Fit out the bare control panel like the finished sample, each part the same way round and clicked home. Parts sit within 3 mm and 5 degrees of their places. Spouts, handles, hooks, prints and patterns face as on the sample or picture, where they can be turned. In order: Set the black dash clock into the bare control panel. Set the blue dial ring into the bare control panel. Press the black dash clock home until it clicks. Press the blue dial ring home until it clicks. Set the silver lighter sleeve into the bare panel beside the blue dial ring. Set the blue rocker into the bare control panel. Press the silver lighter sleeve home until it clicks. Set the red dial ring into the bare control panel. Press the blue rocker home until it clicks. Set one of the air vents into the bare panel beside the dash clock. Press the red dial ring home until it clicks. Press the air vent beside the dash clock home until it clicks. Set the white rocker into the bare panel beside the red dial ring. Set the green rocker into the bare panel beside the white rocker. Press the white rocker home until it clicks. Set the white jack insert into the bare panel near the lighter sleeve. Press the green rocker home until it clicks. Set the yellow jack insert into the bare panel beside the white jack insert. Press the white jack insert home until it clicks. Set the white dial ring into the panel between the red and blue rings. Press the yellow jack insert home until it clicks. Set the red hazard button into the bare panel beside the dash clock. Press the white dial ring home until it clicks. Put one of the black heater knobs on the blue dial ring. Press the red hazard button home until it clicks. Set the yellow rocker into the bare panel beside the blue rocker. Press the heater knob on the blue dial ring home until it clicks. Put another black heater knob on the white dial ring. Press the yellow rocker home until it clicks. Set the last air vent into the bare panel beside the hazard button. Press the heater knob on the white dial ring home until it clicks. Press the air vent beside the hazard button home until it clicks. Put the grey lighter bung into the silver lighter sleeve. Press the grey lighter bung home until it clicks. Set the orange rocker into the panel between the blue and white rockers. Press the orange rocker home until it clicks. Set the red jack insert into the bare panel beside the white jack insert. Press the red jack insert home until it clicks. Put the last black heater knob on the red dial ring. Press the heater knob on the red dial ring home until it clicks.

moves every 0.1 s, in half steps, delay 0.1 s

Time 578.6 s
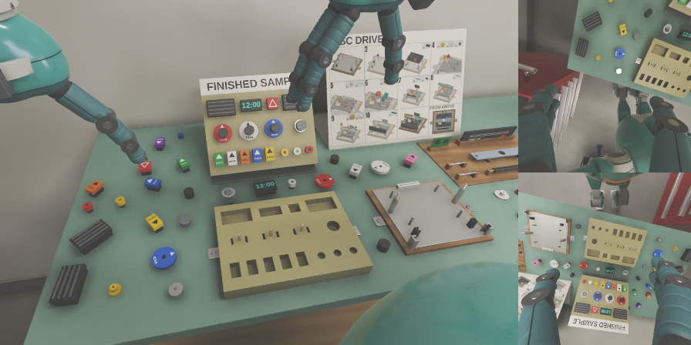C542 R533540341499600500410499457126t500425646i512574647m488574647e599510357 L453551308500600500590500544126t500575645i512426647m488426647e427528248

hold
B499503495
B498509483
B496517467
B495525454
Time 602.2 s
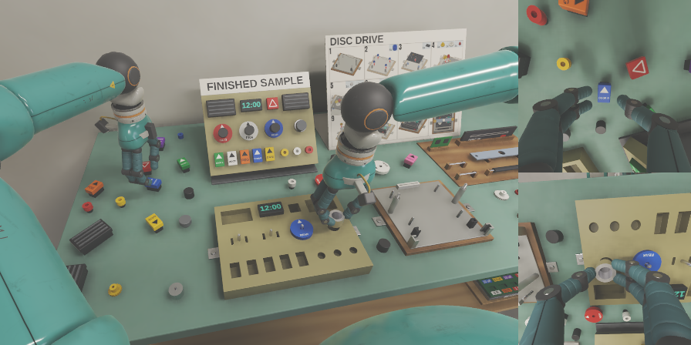C542 R544611347501600499402501482021t500480645i512517646m488519647e617540349 L441615379500600500521500598035t500527645i512474647m488474647e425546307

R500500500
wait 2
R500502500500500502500 L502502500
R498506500501500504500 L502508500
R498508498503500505500 L502512500
R500508498 L502512498
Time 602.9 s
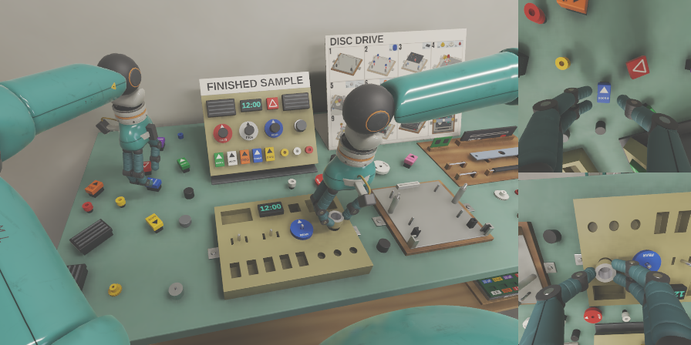C542 R544612347499600500402499482021t500480645i512517646m488519647e617541349 L441616379500600500521500598035t500527645i512474647m488474647e425546307

R500508500 L502512498
R500508500 L500512500
R500508500 L500512500
R500510500 L500510500
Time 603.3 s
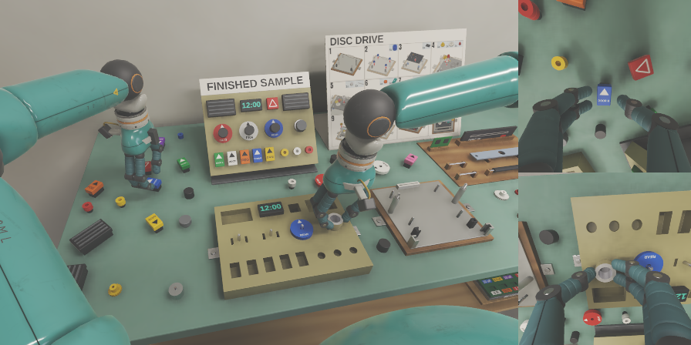C542 R544614347498600500402498482021t500480645i512517646m488519647e617542350 L442618379500600500521500598035t500527645i512474647m488474647e425548307

R500510500t500508498i500495499 L500510500t500499500i500502500m500502500
R500508500t500504499i500498499m500497499 L500512500t500495500i500506500m500506500
R500504500t500499500i500501500m500501500 L500512500
R500502500t500498500i500502500m500502500 L500510500t500495500i500506500m500506500
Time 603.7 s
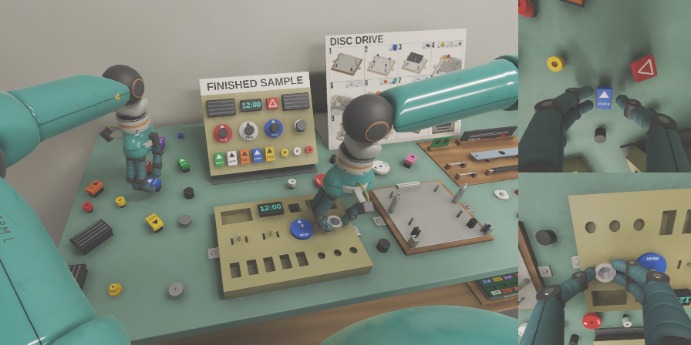C542 R544616347498600500402498482022t500479645i512518646m488520647e617543350 L442621379500600500521500598030t500524645i512477647m488478647e425549307

Rt500497500i500503500m500503500 Lt500495500i500506500m500506500
Rt500497500i500503500m500503500 Lt500496500i500506500m500506500
Rt500498500i500503500m500503500 Lt500496501i500506500m500506500
R500500500i500503500 Lt500498499i500502499m500502499
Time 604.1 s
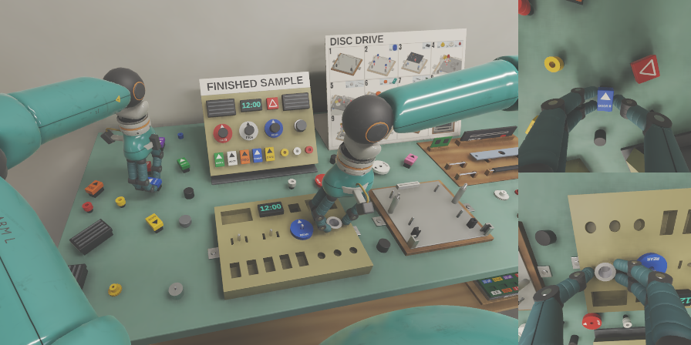C542 R544616347498600500402498482029t500476645i512521646m488523647e617543350 L442622379500600500521500598020t500520646i512483647m488483647e425549308

R500496500 Lt500494498i500504498m500504498
R500490500i500502500 L500500500t500490496i500506497m500506497
R504484501t500499500e503488494 Lt500490496i500507497m500507497
R512484502500500498500e512484492 Lt500489496i500508497m500508497
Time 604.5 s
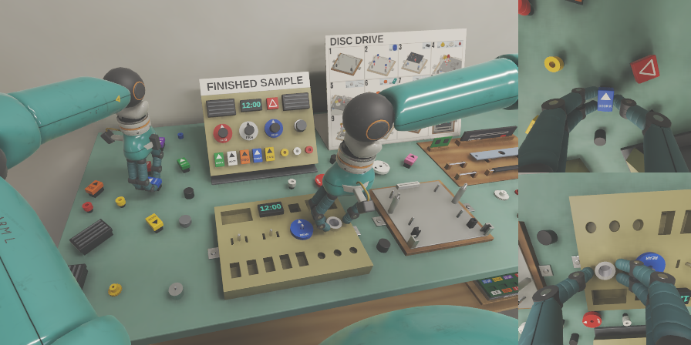C542 R544614347498600500402498482031t500475645i512524646m488524647e617543350 L442622379500600500521500598018t500519645i512484647m488484647e425549308

R522488504
R530496505498500498500 Lt500490497
R526506505
R514516503
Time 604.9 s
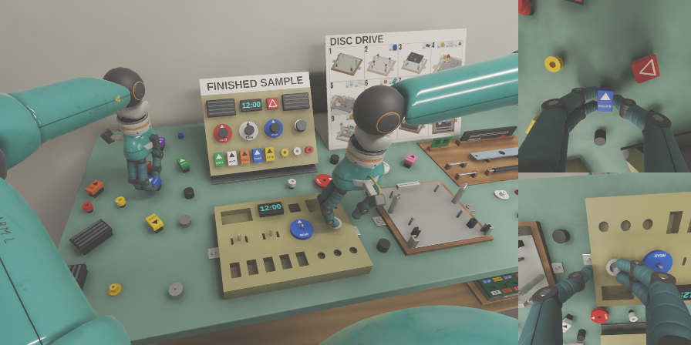C542 R549613348500600500402500482032t500474645i512524646m488524647e621541348 L442621379500600500521500598018t500518645i512484646m488484647e425549308

R504524499
R501528496500498498500
R503532496i500502501
Ri500503502m500503502
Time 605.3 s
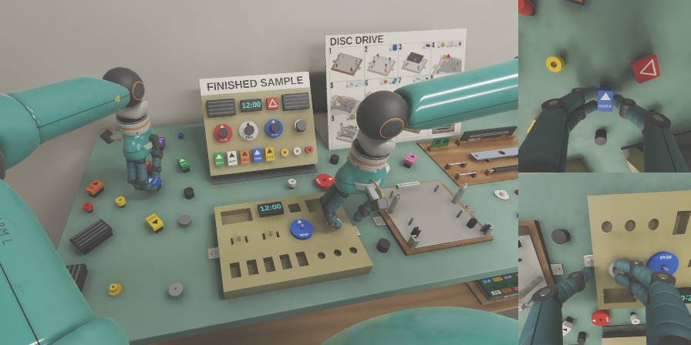C542 R549615348498600501402499481029t500474645i512521644m488521644e623542348 L442621378500600500521500598018t500518645i512484646m488484647e425549308

Ri500505503m500505503
Ri500506504
Rm500507504
Ri500507505
Ri500508505m500508504
R504518499499500496500m500508504 L502484500
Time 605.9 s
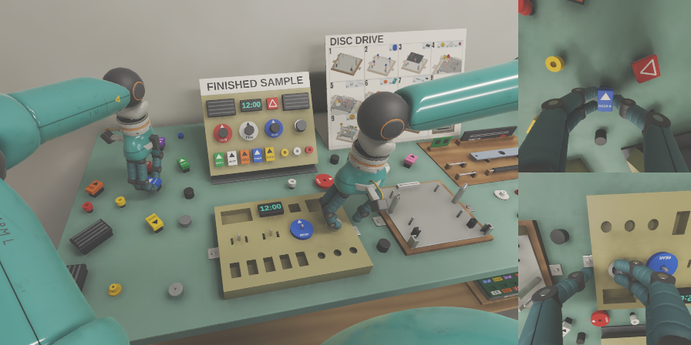C542 R549615348497600501402498481029t500474645i512521644m488521645e623542348 L442621379500600500521500598018t500518645i512484646m488484647e425549308

R500500500500500498500i500509505m500509504 L504458499
R498482512m500509504 L518436489500508500500
R494466531500504498500i500509503 L542428471500520500500
R490464563501508496500t500492500i500507499m500506499e484486501 L568442452500530500500
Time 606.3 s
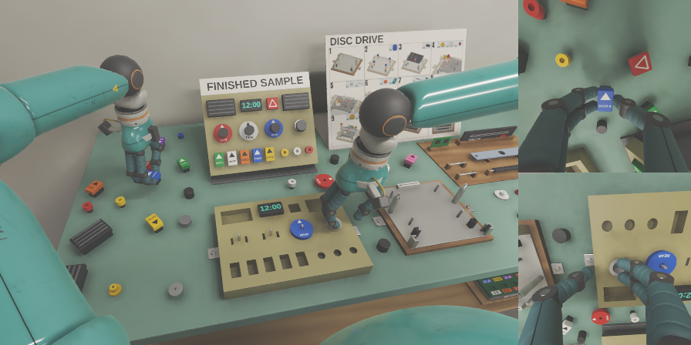C542 R549613349497600501402498481036t500474645i512528649m488528649e623542348 L443614378500600500523500597018t500518645i512484646m488484647e425546306

R490478600501512496500t500488500i500508497m500507497e474496507 L587470437498538500500
R488494622498516498500i500505497e465510516 L598492433498544500500e499478486
R489506626498518498500e458518519 L600500431498546500500e503480492
R491518606500514498500e458522519 L603500427498546500500
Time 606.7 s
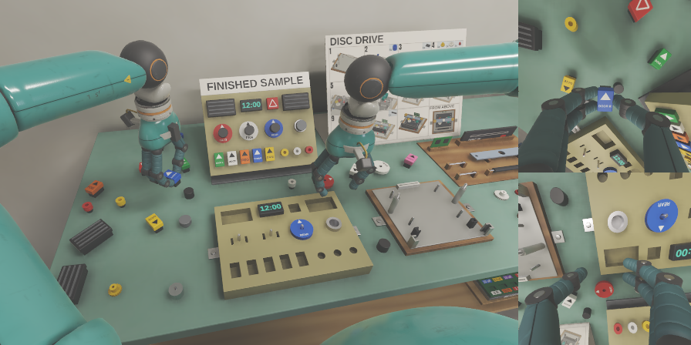C542 R547608368499600500401499490053t500465645i512535647m488535647e619542349 L461606365500600500548500588018t500518645i512484646m488484647e423540301

R493534570502508498500e471526515 L603502425498546500500
R497534538502504500500e486522510 L603500427500546500500
R499520516e497512504 L603502429498544498500
Re496500501 L603500429498544498500
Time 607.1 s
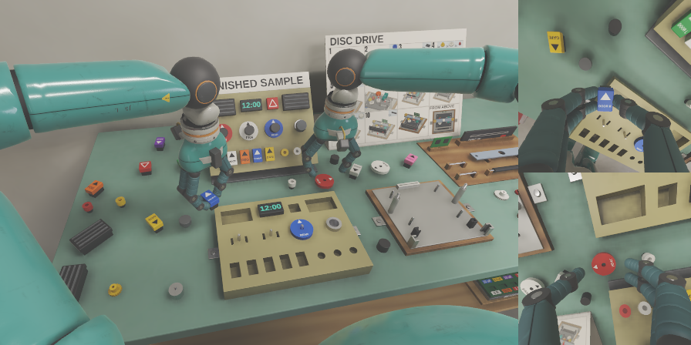C542 R546613384500600499400500497056t500463645i512536647m488537646e612546352 L483606350499600500575501566018t500518645i512484646m488484647e427536303

L603500427498546500500
L599502429498544500500
L596508432498542498500
L577520445500534498500
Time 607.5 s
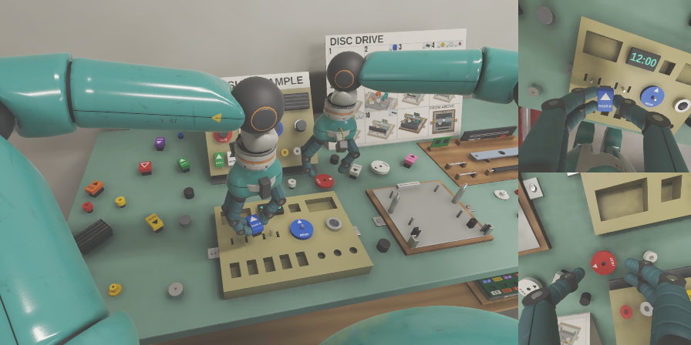C542 R546614385500600500400500497056t500463645i512536647m488537646e612546352 L505606334499600500593501538018t500518645i512484646m488484647e436533310

L551532465500524500500e543502530
L526530482498512500500
L509516494
hold
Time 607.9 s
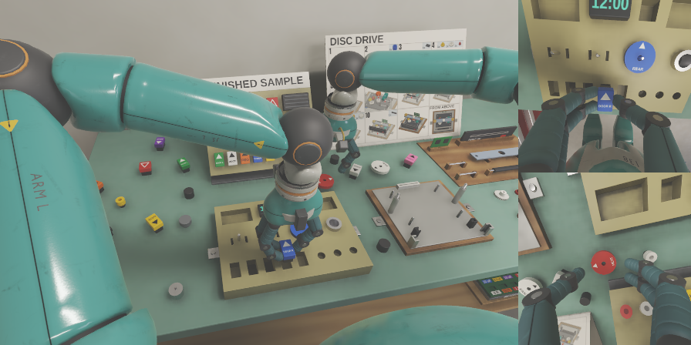C542 R546614385500600500400500497056t500463645i512536647m488537646e612546352 L517611326499600500598501520018t500518645i512484646m488484647e446533317

L500500500500500498500
L500500500
hold
hold
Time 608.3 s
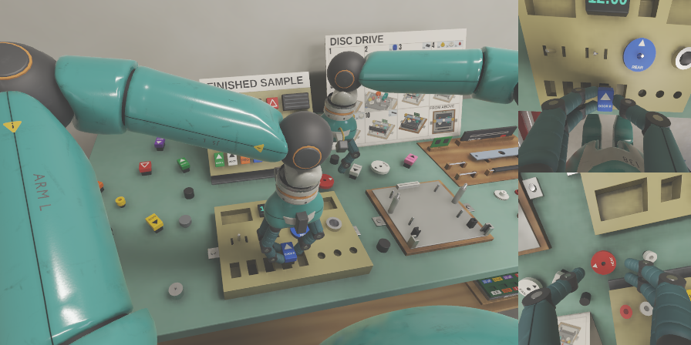C542 R546614385500600500400500497056t500463645i512536647m488537646e612546352 L517612325500600500598500519018t500518645i512484646m488484647e446534317

hold
R500502500 L498502500
R502506500 L496506499502500498500
R502510500 L496508499
R504512501 L496508499
R504512501 L498508500
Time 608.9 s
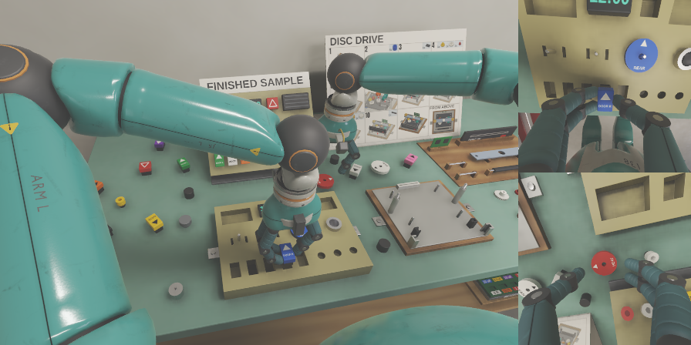C542 R546615385500600500400500497056t500463645i512536647m488537646e612547353 L516613325501600501598499519018t500518645i512484646m488484647e445534317

R504512501 L500508500
R502512498 L500506500
R500512498 L500506500
R500510500 L500508500t500489496i500507498m500507498
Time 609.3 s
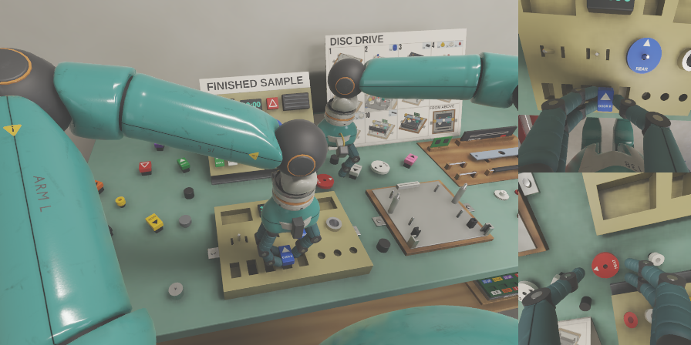C542 R547618385500600500400500497056t500463645i512536647m488537646e612548353 L516614325501600500598499519018t500518645i512484646m488484647e445535317

R500512500 L500508500
R500512500 L500508502
R500512500t500505500i500495500m500495500 L500506502t500493498i500505499m500505499
R500512500 L500506502t500499500i500501500m500501500
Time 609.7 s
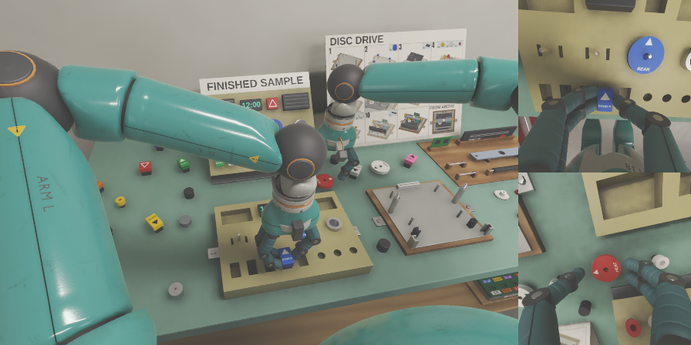C542 R547620385500600500400500497056t500463645i512536647m488537646e612549353 L516616325501600500598499519018t500518645i512484647m488484647e445536318

R500512500t500505500i500495500m500495500 Lt500501500i500499500m500499500
R500510500t500505500i500495500m500495500 Lt500503500i500498500m500498500
Rt500505500i500495500m500495500 L500502500t500504499i500497499m500497499
Rt500505500i500495500m500495500 Lt500503500
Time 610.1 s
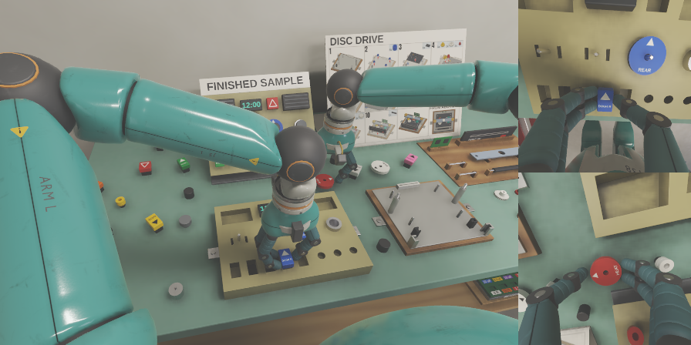C542 R547622385500600500400500497046t500468645i512531647m488531646e612551353 L516616325501600501598499519021t500520646i512482647m488482647e445536318

Rt500505500i500495500m500495500 Lt500501500i500497500m500497500
Rt500502500i500495500m500499500 Li500498500
Rt500499500i500498500m500501500 L500496500
Rt500504499i500498499m500497499 L500488500
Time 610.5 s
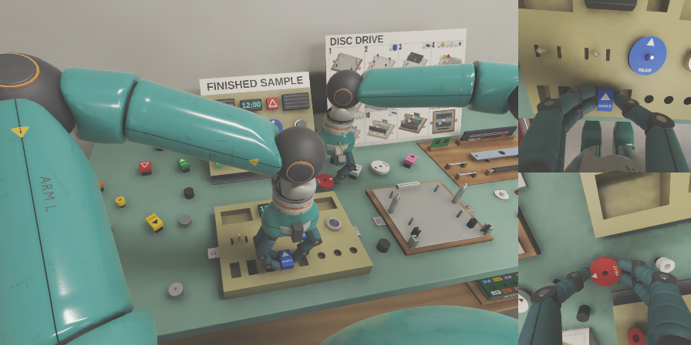C542 R547622385500600500400500497038t500472646i512526647m488528647e612551353 L516617325501600500598499519026t500522645i512479647m488480647e445536318

Rt500509498i500495499m500494499 L504482501m500499500
Ri500496499 L510480502
Ri500495499 L520484504
Ri500494498m500494498 L528492503
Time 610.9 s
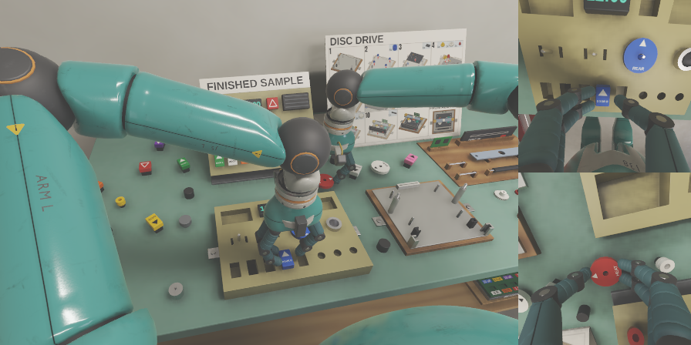C542 R547622385500600500400500497036t500473645i512526647m488528647e612551353 L518613326501600501598499519027t500522645i512479647m488479647e445535318

L528504503
Rm500493499 L514516503
Rt500508498 L502522500e509504506
L498528498500500500500
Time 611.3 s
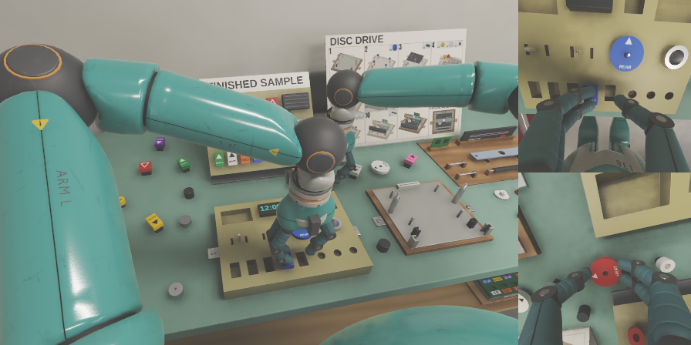C542 R547622385500600500400500497036t500473645i512525646m488527646e612551353 L522614326500600501598500519026t500522645i512479646m488479646e450535320

Ri500494499 L498532498
Rm500493498 L498530498i500497502m500498502
Rt500509498 Li500497503
Li500496504m500497504
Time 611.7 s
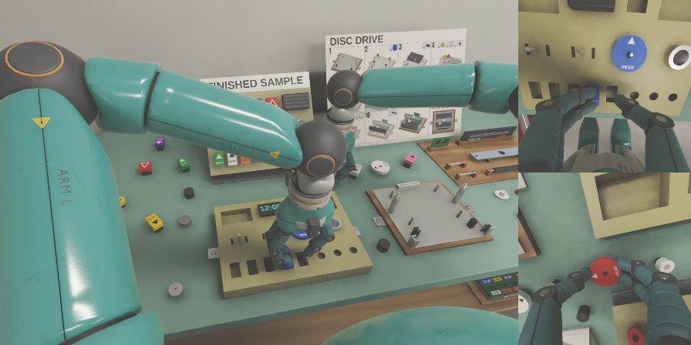C542 R547622384500600500400500497036t500473645i512525646m488527647e612551353 L521614326499600501598501519025t500522645i512481644m488480644e451534320

Li500495504m500496504
Rt500509497i500493498m500492498 Lm500496505
Li500494504m500495505
L500520498i500494504
Rt500510497 L500502498500500498500i500493504m500495505
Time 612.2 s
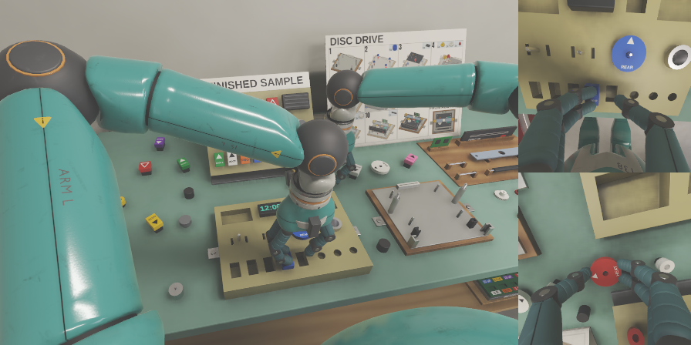C542 R547622384500600500400500497036t500473645i512525646m488527646e612551353 L522614326499600501598501519025t500522645i512481646m488480645e451534320

L490484500500494498500m500495504
L471468503500484498500i500495502m500495503
R498486500 L444462508502464498500t500506500i500495499m500493499
R496460497500498500500 L408476514500440498500t500513500i500491498m500489497
